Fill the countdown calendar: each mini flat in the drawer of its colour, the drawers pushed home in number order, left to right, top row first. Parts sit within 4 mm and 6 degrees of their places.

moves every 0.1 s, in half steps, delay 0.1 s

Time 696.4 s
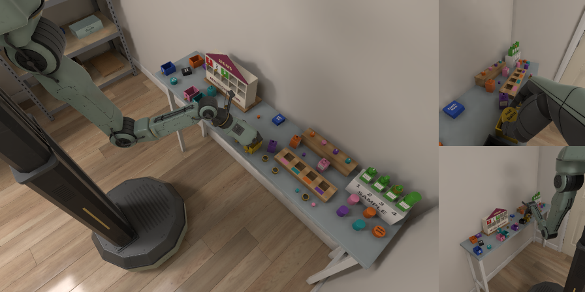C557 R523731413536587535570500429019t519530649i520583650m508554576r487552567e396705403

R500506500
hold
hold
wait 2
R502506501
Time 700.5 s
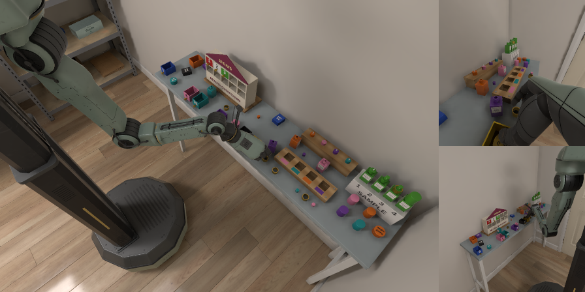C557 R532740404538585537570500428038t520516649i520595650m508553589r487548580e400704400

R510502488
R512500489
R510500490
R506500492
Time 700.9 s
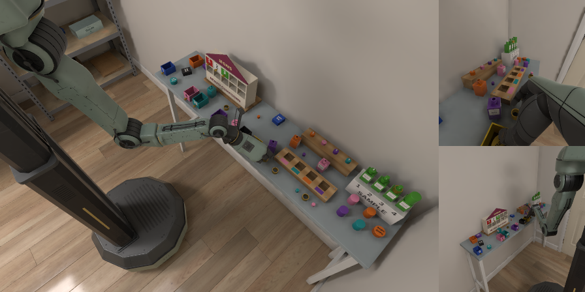C557 R534741402538585537570500428039t520516649i520595650m508553589r487548580e402704400

R504500495t499501500
R503500497
hold
hold
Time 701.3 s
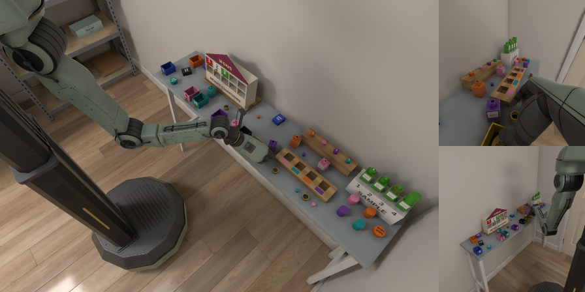C557 R535741401538585537570500428038t519516649i520595650m508553589r487548580e403703399

hold
R499492502
R497482500
R490468502
R479462506
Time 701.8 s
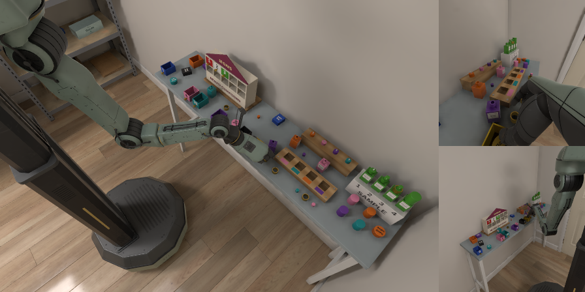C557 R534740401538585537570500428038t519517649i520595650m508553589r487548580e403703399

R458474517
R444488524
R448500522
R466506516
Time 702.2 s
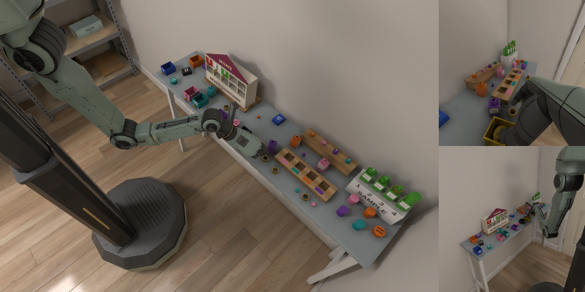C557 R525734404538585537570500428038t519517649i520596650m508553589r487548580e394706400

R484512507
R496514502
R500510500
hold
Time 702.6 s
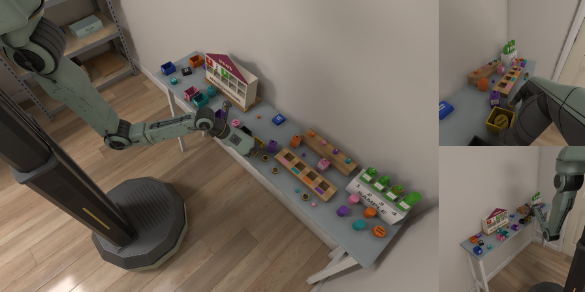C557 R521736406538585537570500428038t519517649i520596650m508553589r487548580e391706401

hold
hold
hold
R500510500
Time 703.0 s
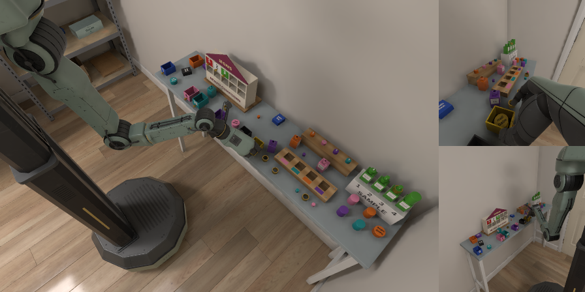C557 R521736406538585537570500428038t519517649i520596650m508553589r487548580e391706400

R499520502
R499528502
R499528502
R499524502500502500500
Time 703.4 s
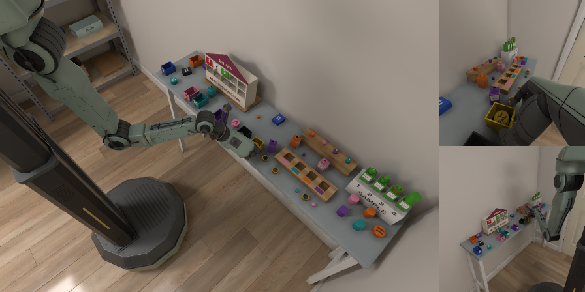C557 R521742406538585537570500428038t519517649i520596650m508553589r487548580e390706400

R499514502
R499506502
R500502500
hold
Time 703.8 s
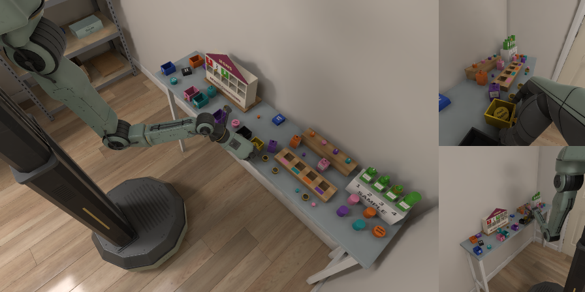C557 R521744406538585537569500428038t519517649i520596650m508553589r487548580e390707401

hold
Rt501502500i500498500
Rt501505500i500495500
hold
Rt500504500i500495500
Rt500504500i500496500
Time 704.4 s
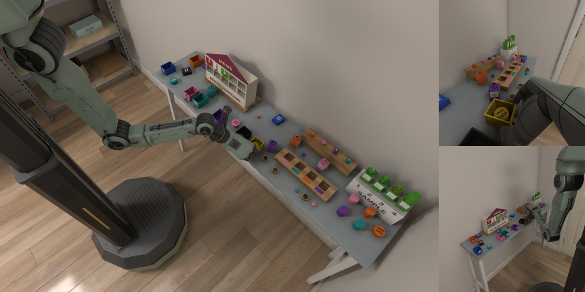C557 R521744406538585537569500428032t520521649i520591650m508553589r487548580e390707401

Ri500496500
Rt500499500i499500500
Rt500505499i500495499m500500499r500500499
Rt500511498i501489498m500500496r500500496
Rt501515497i502485497
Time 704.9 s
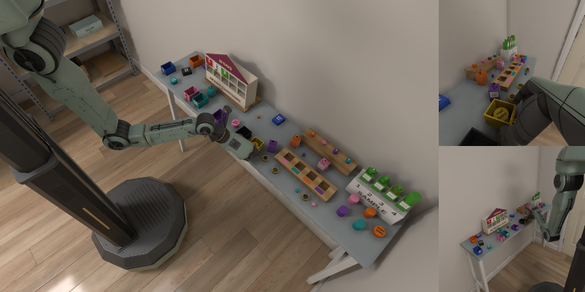C557 R521744406538585537569500428028t520523649i519589650m508553589r487548579e390707401

Ri502486498m500500496r500500496
R500498500503500497500t501515498i502485498m500500496r500500497
R498494499505500494500m500500496r500500497
R498486499m500500496r500500497
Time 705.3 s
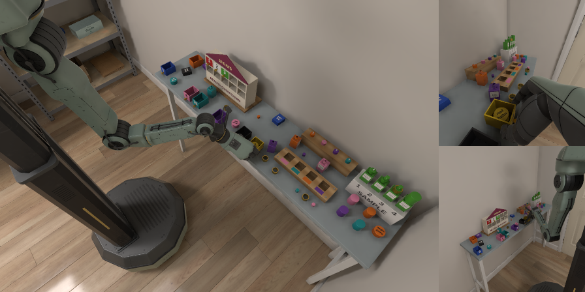C557 R521744406539584538569500428027t520524648i519588650m508553584r487548575e390707401

R499476502m500500496r500501497
R500460513
R497444529500502500500m500500497r500501497
R488444555500504500500
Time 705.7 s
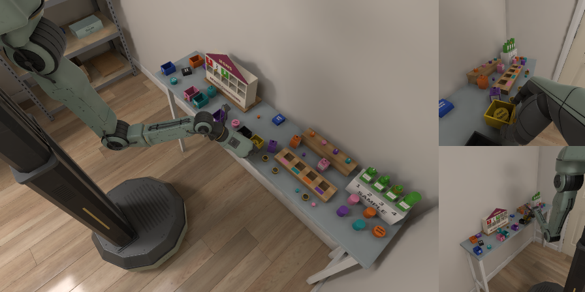C557 R521738407541583539569500428027t519524649i519588650m508553579r487549571e389707401

R479450579500506500500m500501498r500501498
R470462590
R462470590499502502500m500501499r500502499
R456476591500502503500
